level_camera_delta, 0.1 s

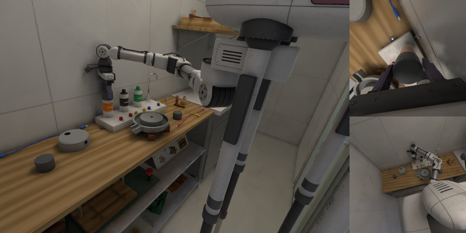R -338 350 955, 0 100 0, -60 0 80, 69. Base. Camera 1325, 4 43 90, 100 -10 0

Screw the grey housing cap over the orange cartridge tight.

R500500500500478500460
